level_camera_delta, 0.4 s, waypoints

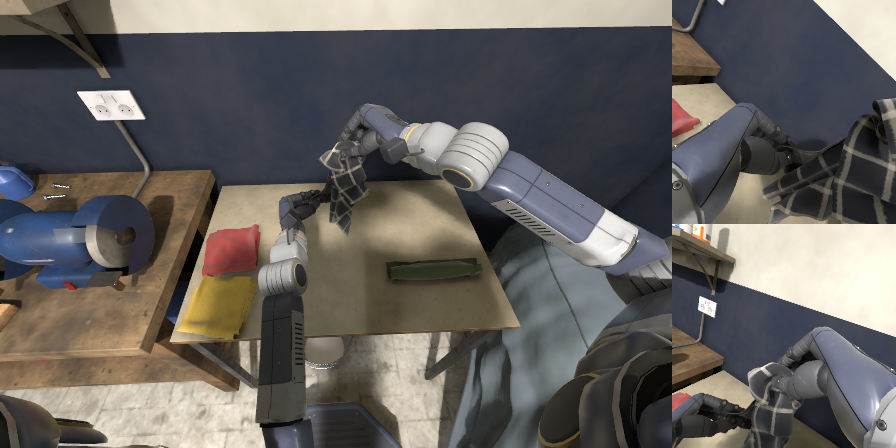R 18 300 445, -57 75 34, -26 -56 79, 1, tips 16 37 126, 22 53 126, 4 53 126, -13 49 122, -28 49 109. L -46 448 459, 63 19 75, 76 1 -65, 0, tips 14 -39 125, 22 -51 126, 2 -47 126, -12 -47 122, -27 -49 110. Base. Head -3 50. Camera 1504, 0 77 64, 100 0 0

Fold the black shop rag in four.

R501537499483512513499t501528488i497485494m501492496r500499499l500500500 L474519492498516503500t503475489i498514494m502507496r500500500l500500500 B500500500
